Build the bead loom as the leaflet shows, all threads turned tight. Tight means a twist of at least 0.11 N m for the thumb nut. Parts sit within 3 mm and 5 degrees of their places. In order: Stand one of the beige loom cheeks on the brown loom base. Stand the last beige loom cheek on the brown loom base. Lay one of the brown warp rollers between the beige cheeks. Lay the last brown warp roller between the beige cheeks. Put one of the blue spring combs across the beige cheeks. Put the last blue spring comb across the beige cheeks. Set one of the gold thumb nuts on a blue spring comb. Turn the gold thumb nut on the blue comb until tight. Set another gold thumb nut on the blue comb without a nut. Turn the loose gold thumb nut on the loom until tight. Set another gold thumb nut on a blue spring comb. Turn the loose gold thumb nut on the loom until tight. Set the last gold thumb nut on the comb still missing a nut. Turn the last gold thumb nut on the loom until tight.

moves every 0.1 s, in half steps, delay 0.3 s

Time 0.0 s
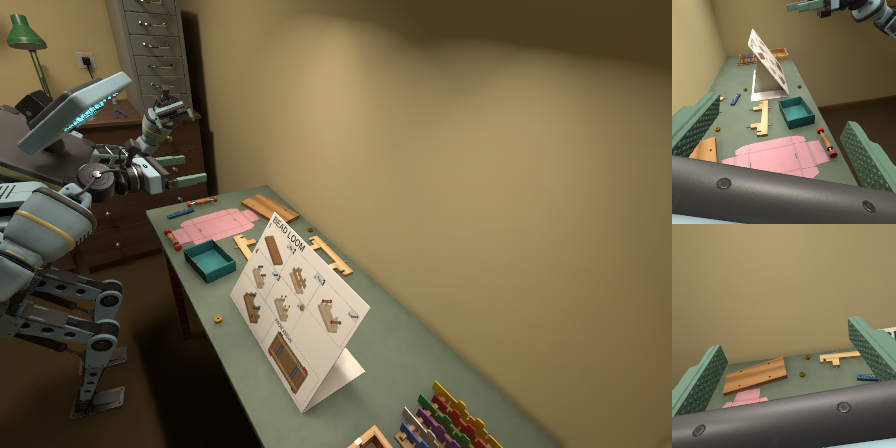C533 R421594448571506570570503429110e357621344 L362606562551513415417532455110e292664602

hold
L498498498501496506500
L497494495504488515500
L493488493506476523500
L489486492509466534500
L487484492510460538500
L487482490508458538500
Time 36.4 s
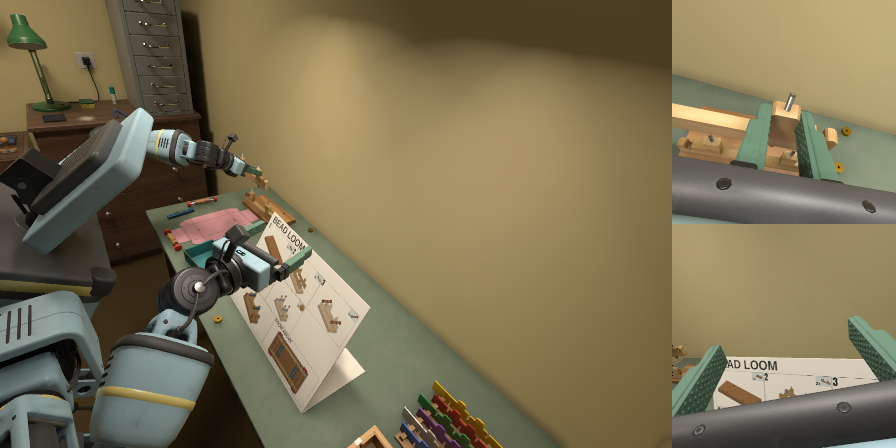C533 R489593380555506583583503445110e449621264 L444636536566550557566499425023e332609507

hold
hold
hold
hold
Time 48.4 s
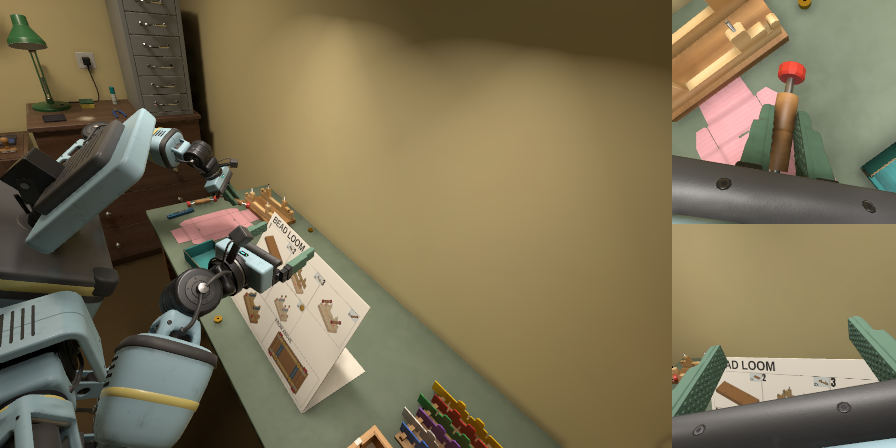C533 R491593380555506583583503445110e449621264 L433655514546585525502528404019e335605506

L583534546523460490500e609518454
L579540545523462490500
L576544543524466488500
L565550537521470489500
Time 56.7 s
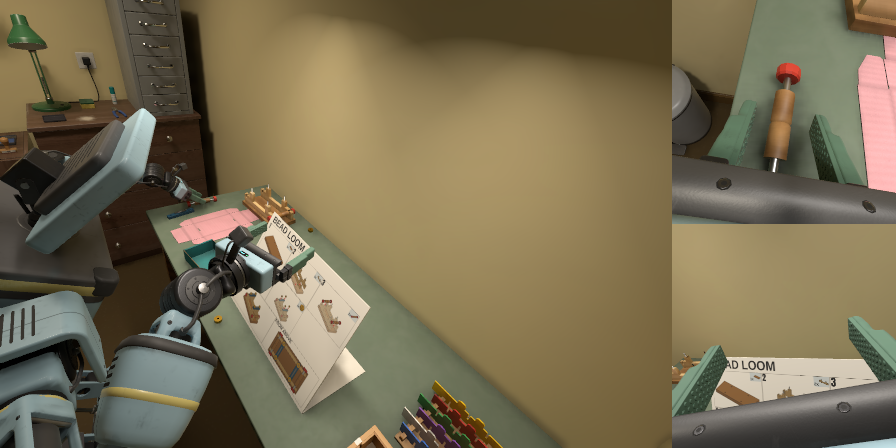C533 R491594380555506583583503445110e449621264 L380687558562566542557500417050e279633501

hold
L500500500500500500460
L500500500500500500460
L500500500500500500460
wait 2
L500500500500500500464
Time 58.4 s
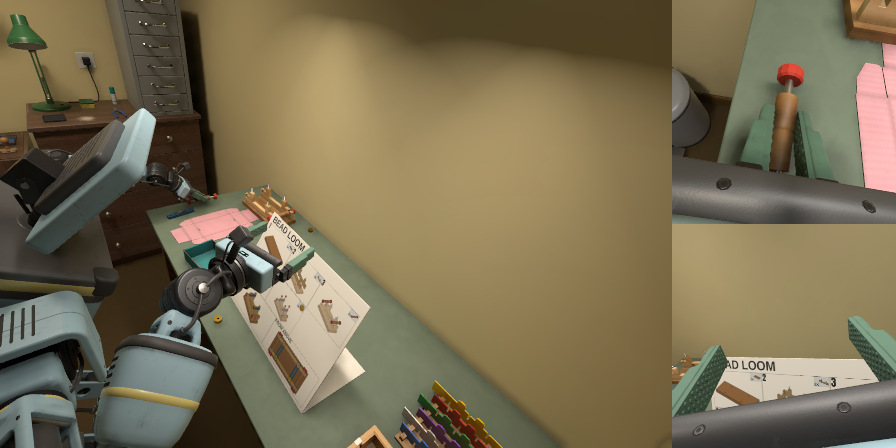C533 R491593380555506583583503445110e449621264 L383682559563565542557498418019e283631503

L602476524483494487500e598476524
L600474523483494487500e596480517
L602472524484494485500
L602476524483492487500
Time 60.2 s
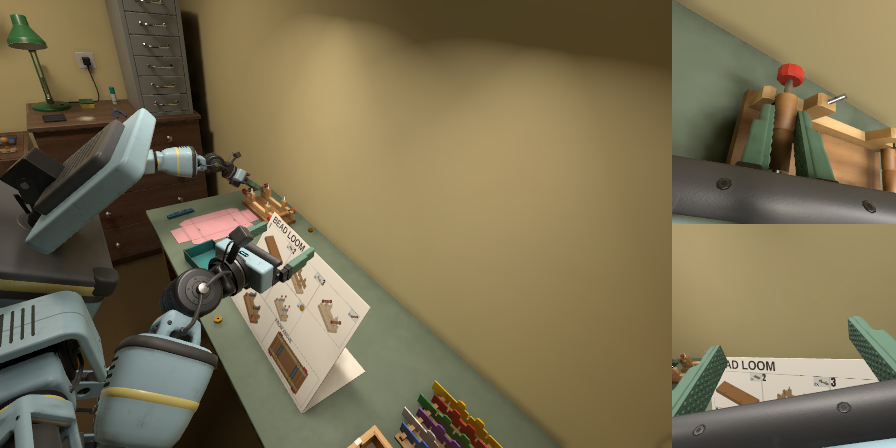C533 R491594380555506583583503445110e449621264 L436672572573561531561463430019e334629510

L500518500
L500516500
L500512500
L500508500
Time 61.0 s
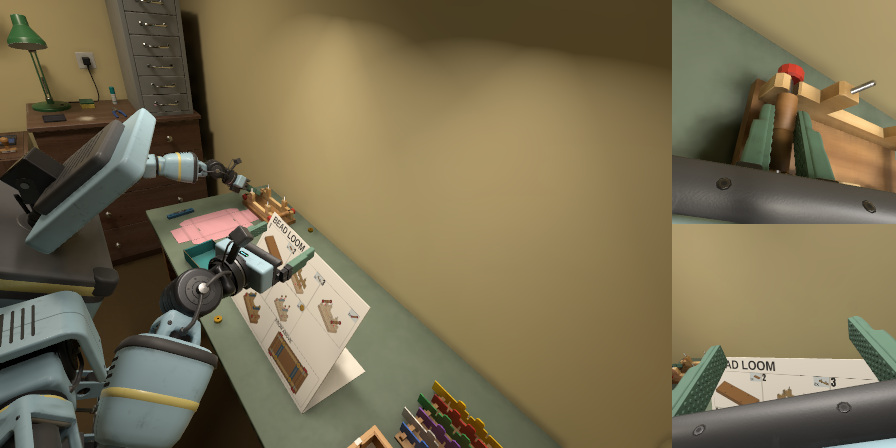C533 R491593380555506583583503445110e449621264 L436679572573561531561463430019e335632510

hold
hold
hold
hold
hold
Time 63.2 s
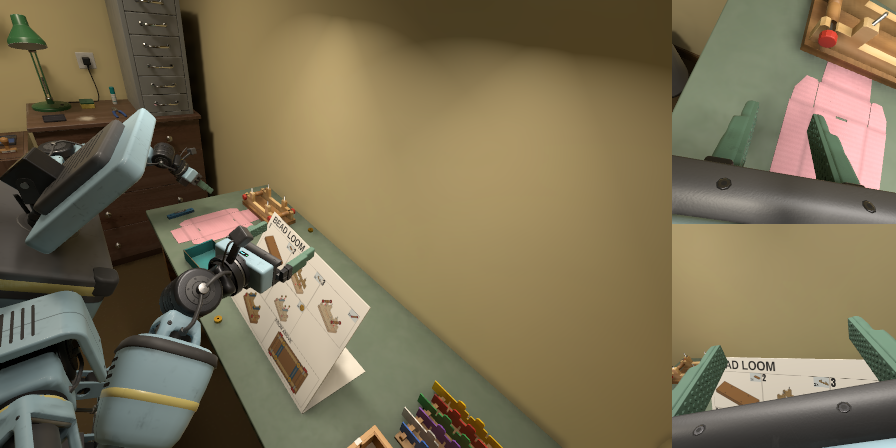C533 R491594380555506583583503445110e449621264 L386667543551578535570486430046e282628502

L422502447499502519500
L440502460499500515500
L462502475498500510500
L481502488
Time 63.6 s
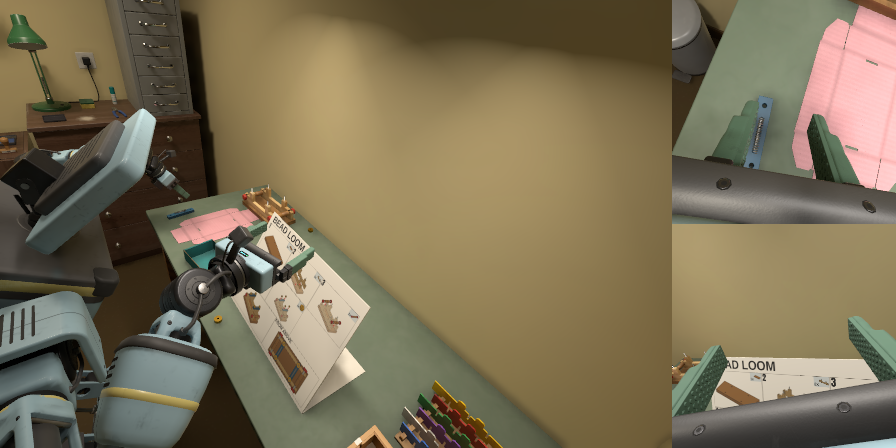C533 R491593380555506583583503445110e449621264 L367667531541584536571495430046e269635495

hold
hold
hold
L503516503
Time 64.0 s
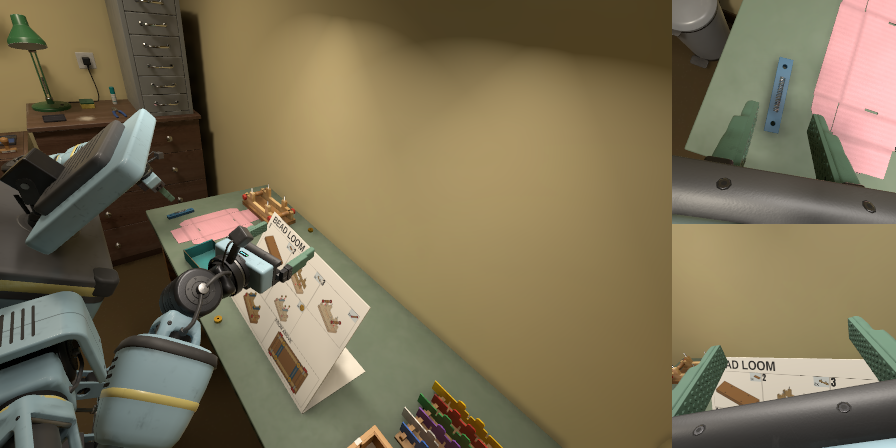C533 R491594380555506583583503445110e449621264 L360667526536586535571499430046e266636492

L505534508502500501500
L510556514502502501500
L514572518
L514572518
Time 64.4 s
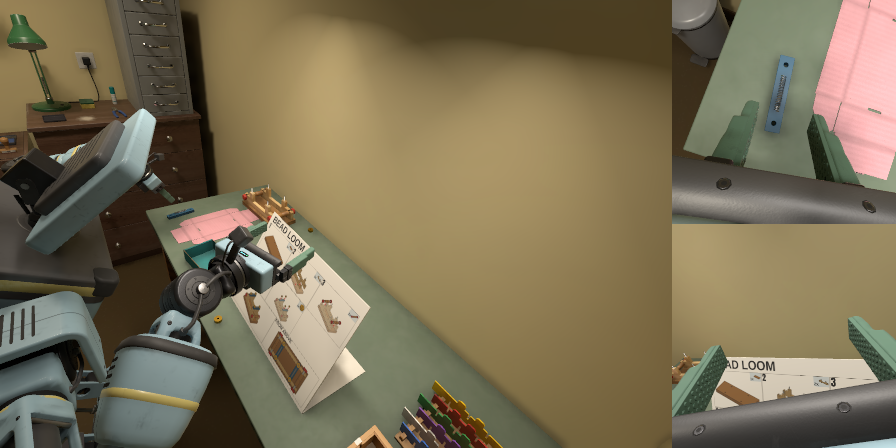C533 R491594380555506583583503445110e449621264 L360671527535587536571500430046e267636492

L515562516
L512544513
L507526509
L505512504
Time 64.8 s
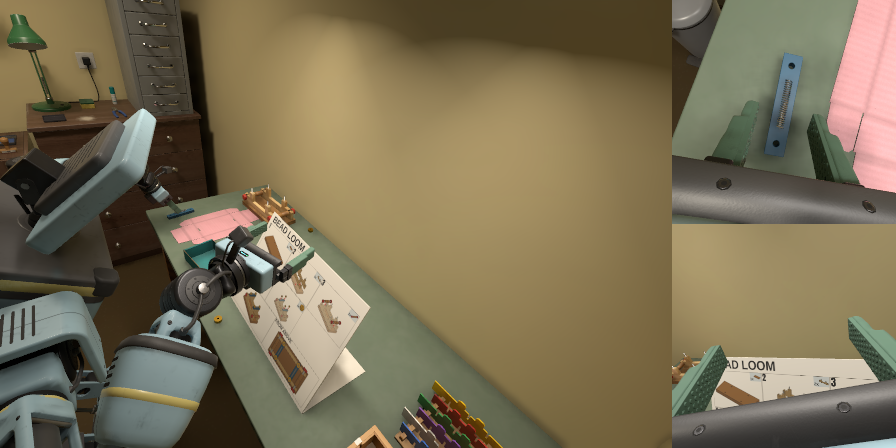C533 R491594380555506583583503445110e449621265 L364686531536587535570500429046e269635494

hold
hold
L500500500500500500460
L500500500500500500460
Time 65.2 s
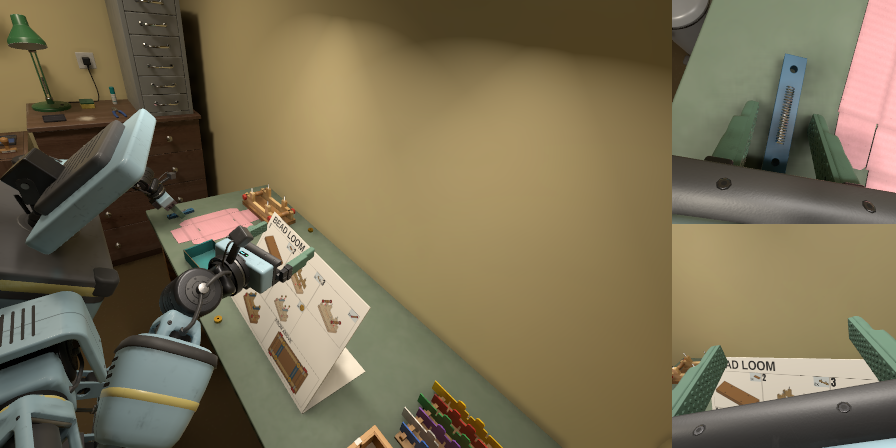C533 R491594380555506583583503445110e449621265 L365689532536587535570500429046e271635496

L498500499500500500461
hold
hold
hold
hold
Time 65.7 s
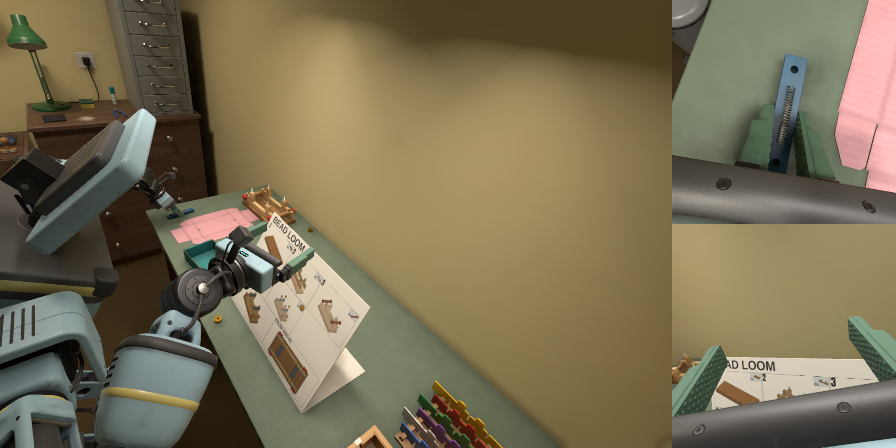C533 R491594380555506583583503445110e449621265 L365689532536587535570500429019e270635495

hold
L502474501
L502446501500496500500
L506422500500486500500
L510406502500474500500
L513396500499468502500
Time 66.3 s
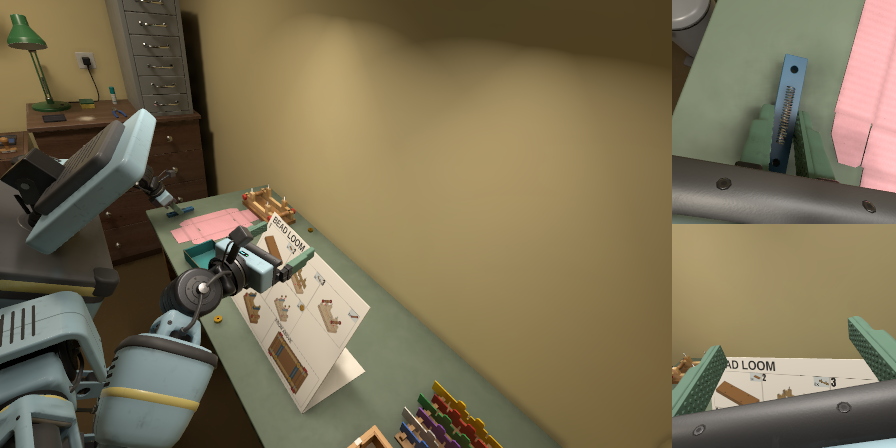C533 R491594380555506583583503445110e449621265 L365684532535586536571500430019e270635495

L513396500500466500500
L512408502500468500500
L510426502500474500500
L506460500500486500500
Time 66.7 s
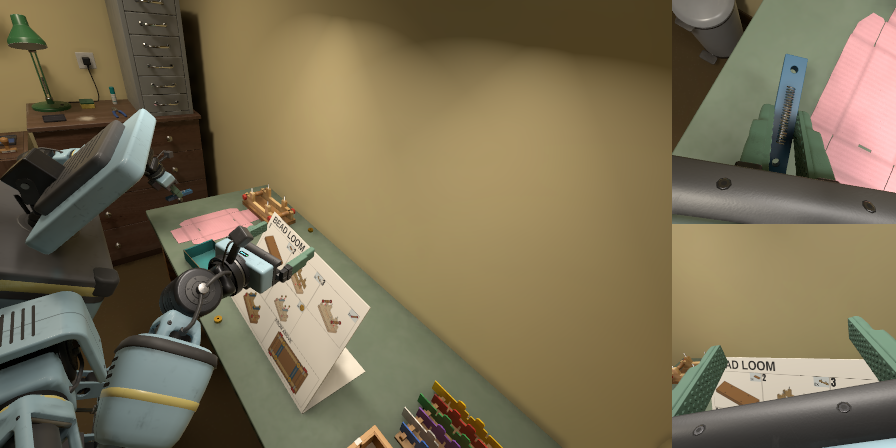C533 R491594380555506583583503445110e449621265 L367662532526587543585500447019e278630500

L502488501
hold
hold
hold
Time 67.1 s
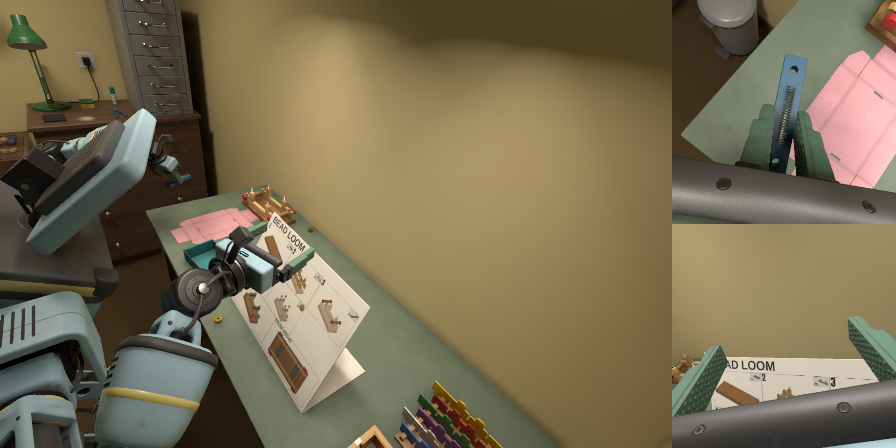C533 R491594380555506583583503445110e449621264 L368652533521587545591500458019e283626503

hold
hold
L500502500
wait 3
B501501498
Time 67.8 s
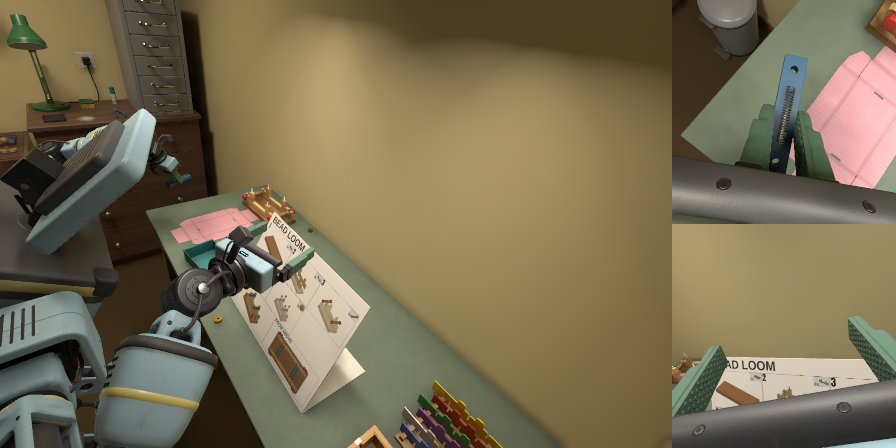C533 R491594380555506583583503445110e449621265 L368652533521587545591500458019e283626503

B503505494
B506511487
B510517480
B513521474
B516525468
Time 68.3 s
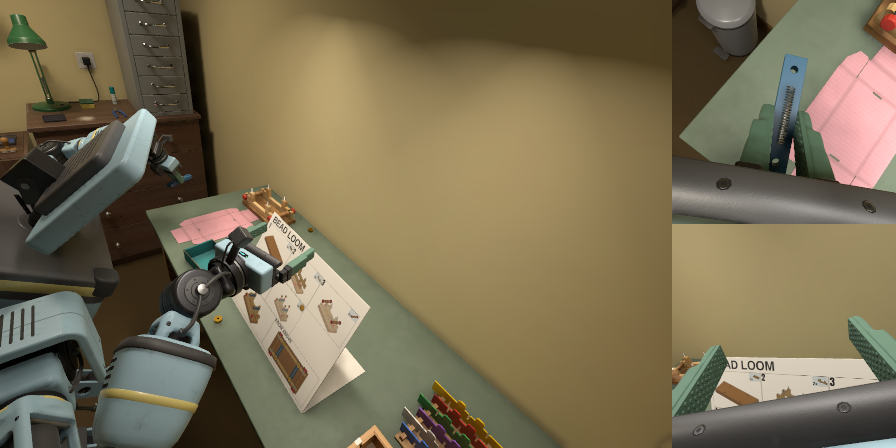C533 R491594379556506583583503444110e447621265 L370652534521587545590500457019e286626507

B519529464
B520532460
B521534458
B522534457
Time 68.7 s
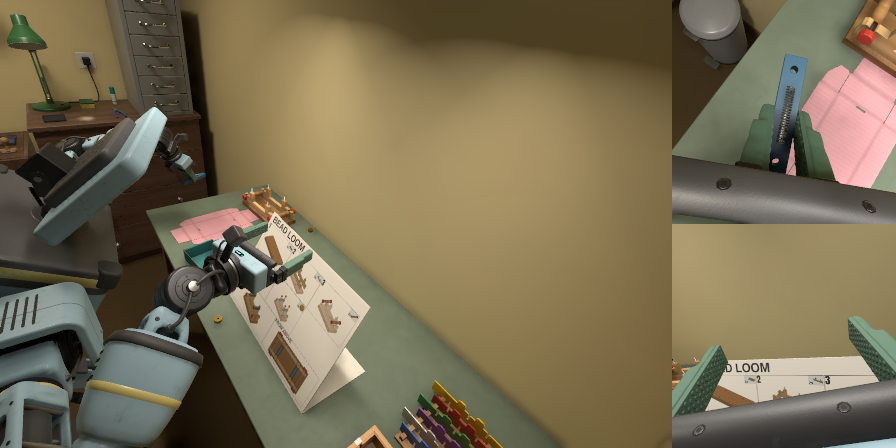C533 R491594378563506577577503437110e436621268 L384652542525587543586500449019e298626524

B522534457
B522533458
B521532460
B518529463
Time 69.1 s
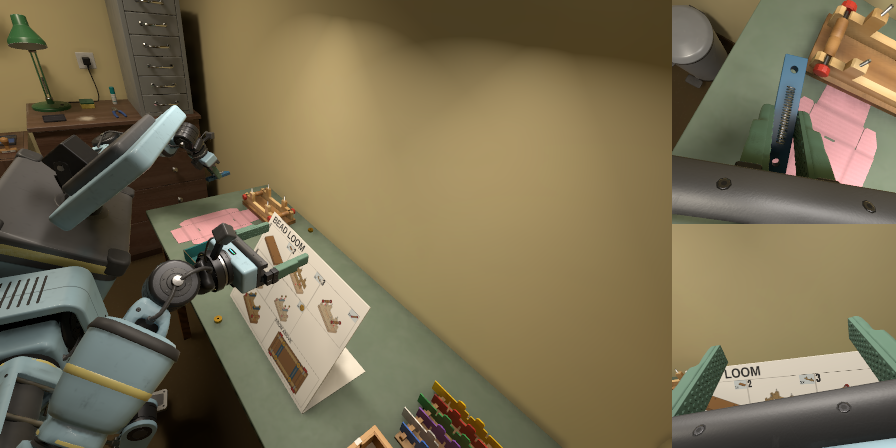C533 R490593377572506569569503427110e422621274 L406652553531587539579500438019e319626546

B516526468
B513522473
B510517479
B507511485
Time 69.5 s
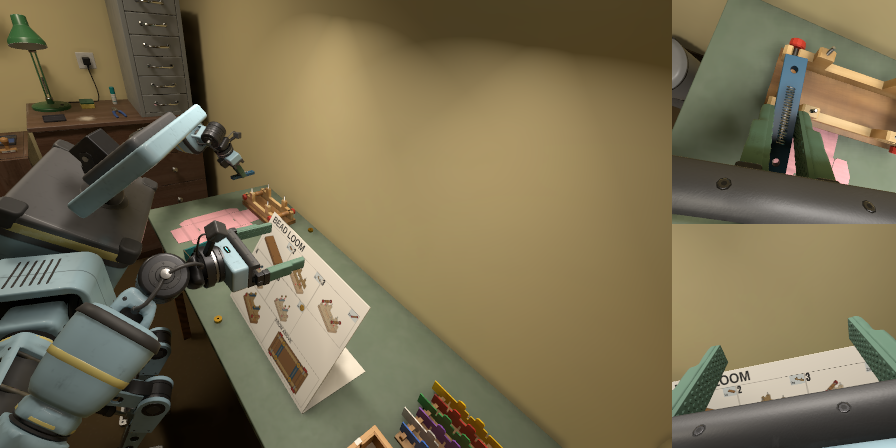C533 R490594375580507559559503420110e410621281 L427652560535587535571500429019e339626563

B504506492
hold
hold
hold
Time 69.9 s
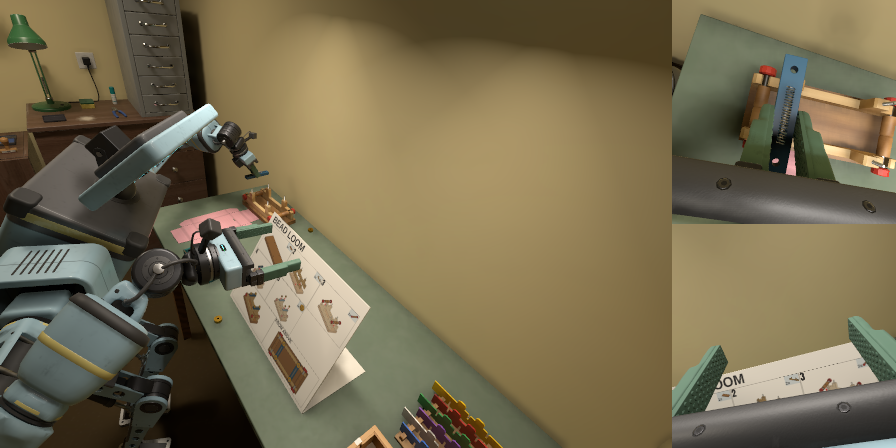C533 R490593375583507555555503416110e406621284 L437652563537587533567500426019e347626569

hold
hold
L510518494
L517534487500502498500
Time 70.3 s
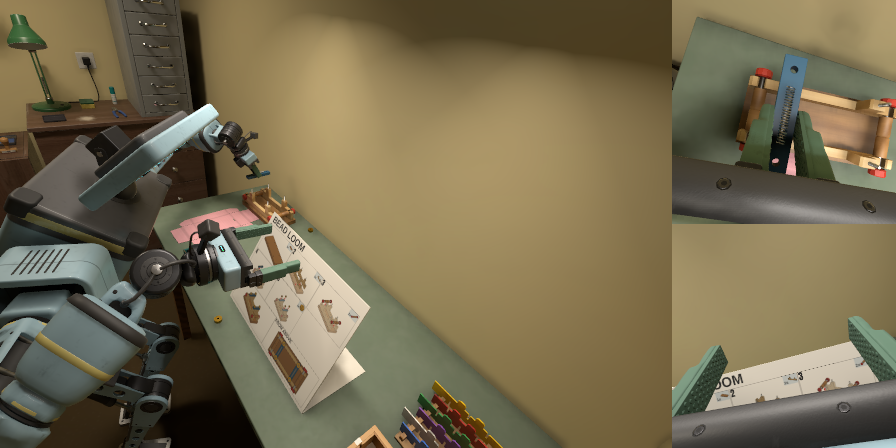C533 R490594374584506554554503416110e405621284 L438652563537587533567500425019e348626569

L514534489
L504526496
L500516500
hold
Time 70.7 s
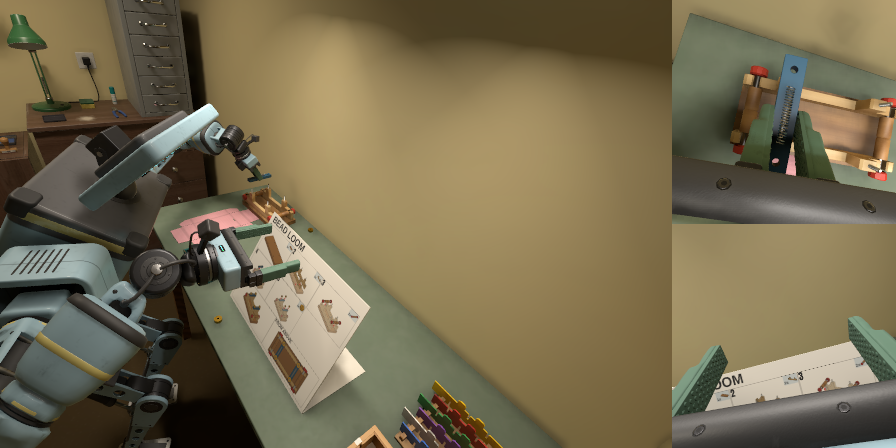C533 R490594374584506554554503416110e405621285 L440657561538586533566500425019e349627569

hold
hold
hold
hold
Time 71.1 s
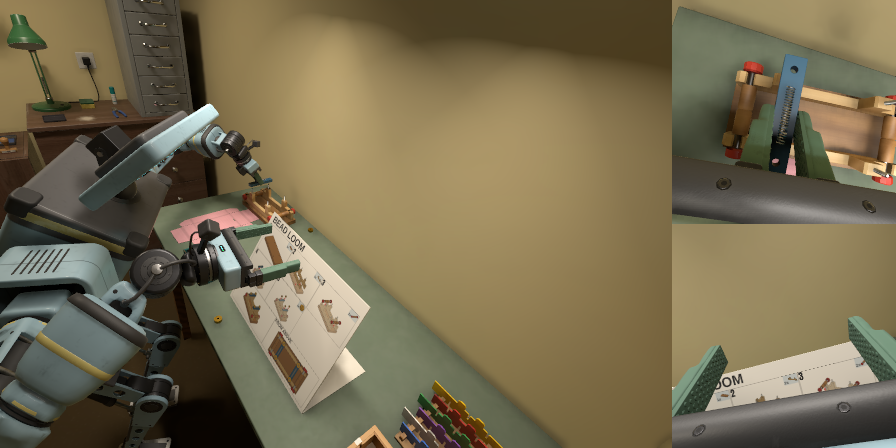C533 R490594374584506554554503416110e405621285 L440659561538586533566499425019e349627570

L498498500
hold
L500498500
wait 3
L500502500
L500504500
L498508502
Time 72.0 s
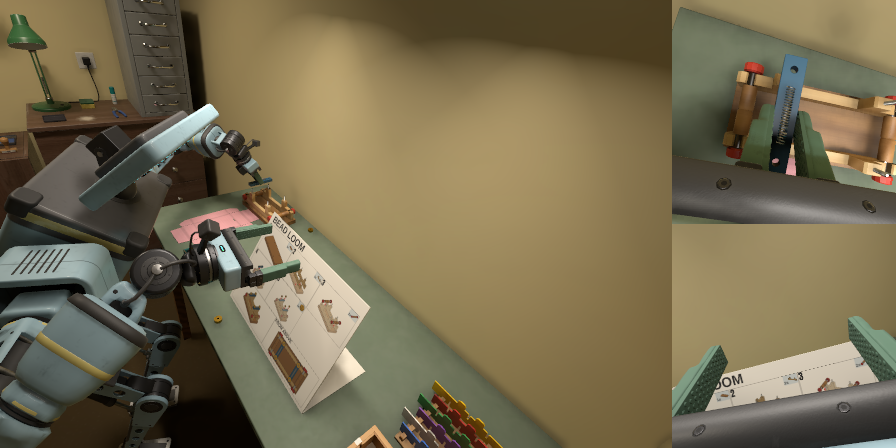C533 R490594374584506554554503416110e405621285 L440659561538586533566499425019e349627570

L498510502500500502500
L498510502
L500510502
L500510502
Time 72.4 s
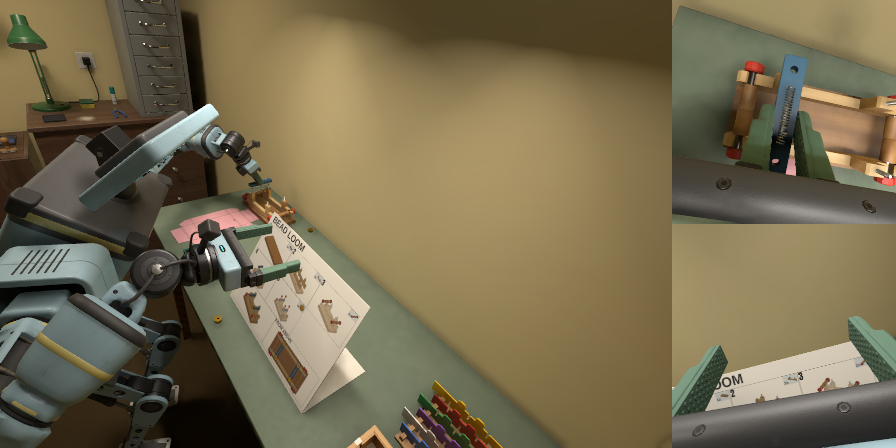C533 R490594374584506554554503416110e405621285 L440661561538587533566500425019e348627570

L500510500498500500500
L500510500
L500510500
L500510500
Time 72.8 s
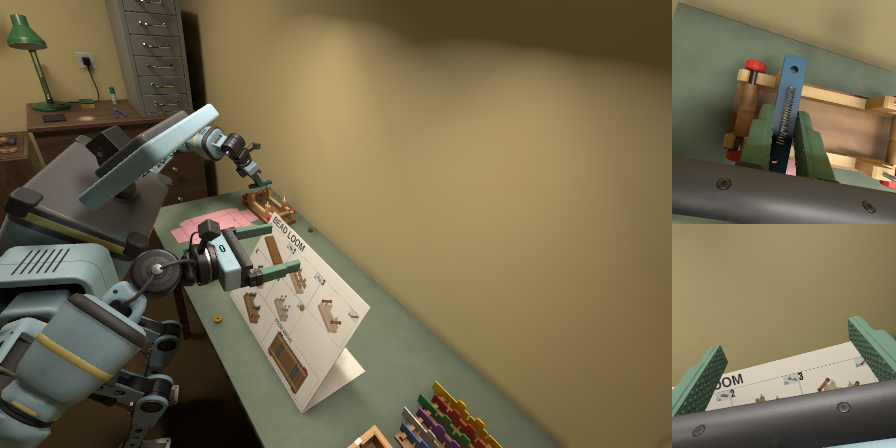C533 R490594374584506554554503416110e405621285 L440663562538587532566500425019e348628570

L500510500
L500510500
L500510500
L500510500
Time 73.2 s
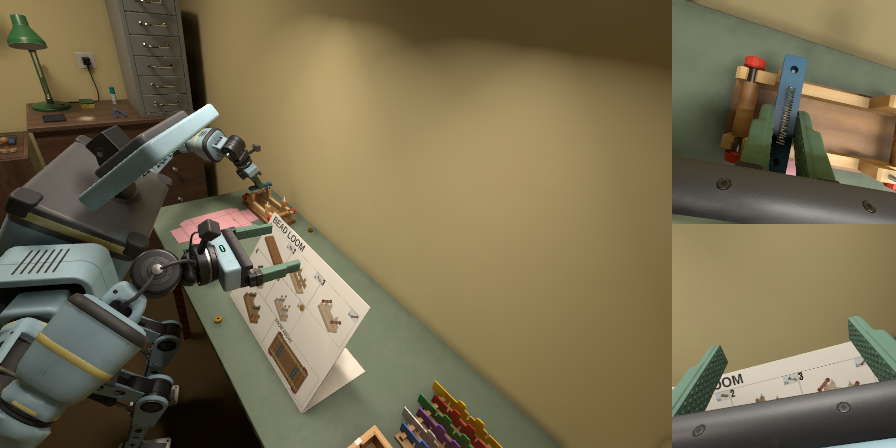C533 R490594374584506554554503416110e405621285 L440665562537587532566499425019e348628570

L500510500
L500508500
L500506500
hold
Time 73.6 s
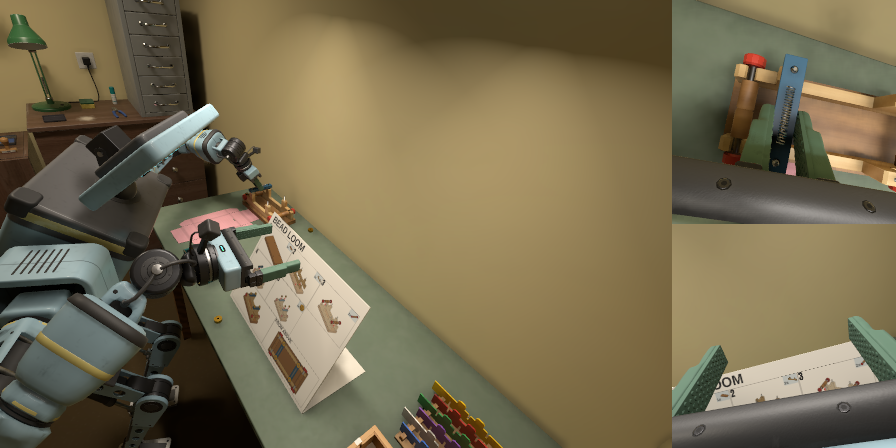C533 R490594374584506554554503416110e405621285 L440667562537587532566499425019e347629570

hold
L500502500500500500513
hold
hold
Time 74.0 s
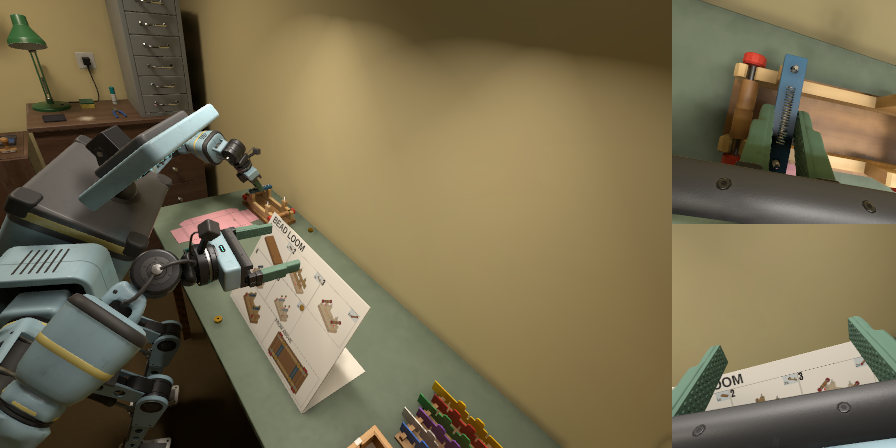C533 R490594374584506554554503416110e405621285 L440668562538587532566499425019e347629570

hold
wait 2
L496478496
L496454490500502502514
L503440474500508504500
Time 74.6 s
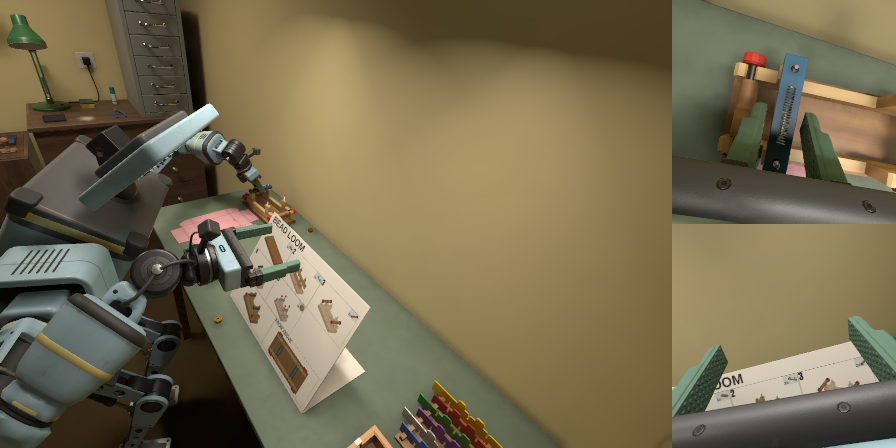C533 R490594374584506554554503416110e405621285 L440668562538587532566499425032e347629570

L516440455498520508500
L537460432497536512500e556466495
L556484413497548516500
L563494405497554514500
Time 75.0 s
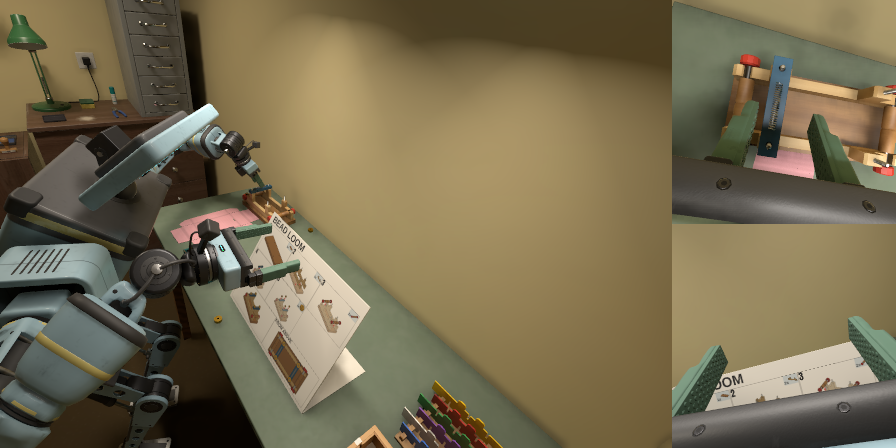C533 R490593374584506554554503416110e405621285 L441657556537588529560501420046e352626569

L563500403495556512500
L563502403494556510500
L563506403494556508500e583478472
L563508403494556506500
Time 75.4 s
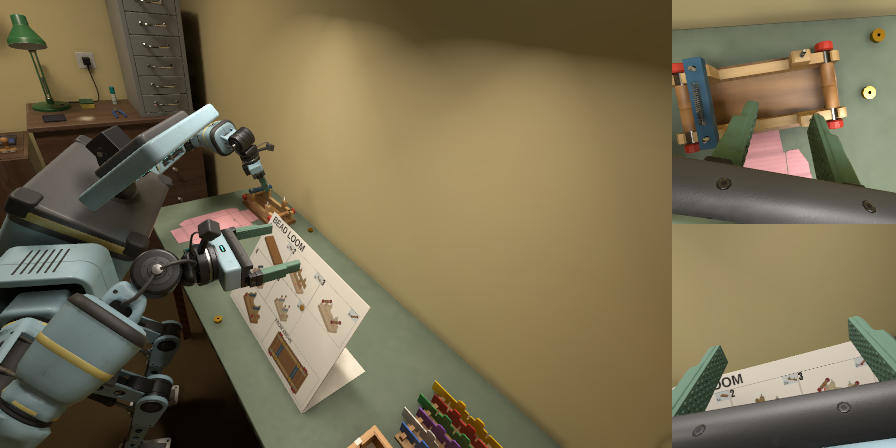C533 R490594374584506554554503416110e405621285 L454654536536593512524504403046e369619567

L563510405494556502500
L561514405494556500500
L561516405492556498500
L561518405492556496500
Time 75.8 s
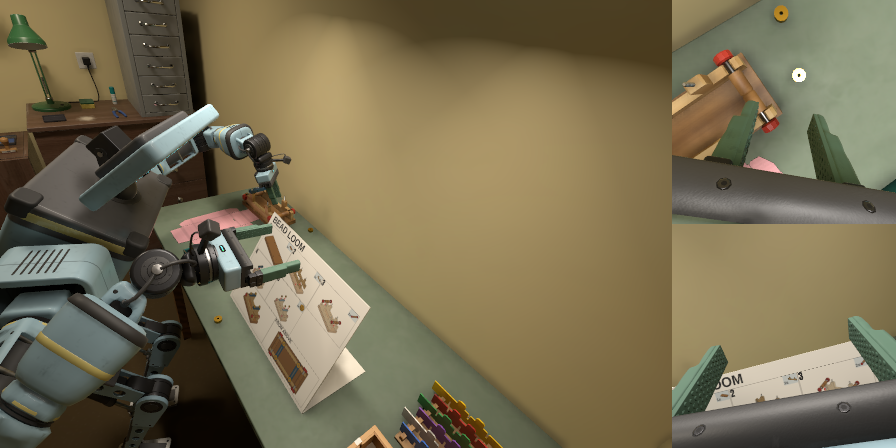C533 R490594374584506554554503416110e405621285 L468656515532595494481500402046e387616560

L561520405492556492500e570514453
L562522407492556490500
L560526409491554488500
L558528409489552487500
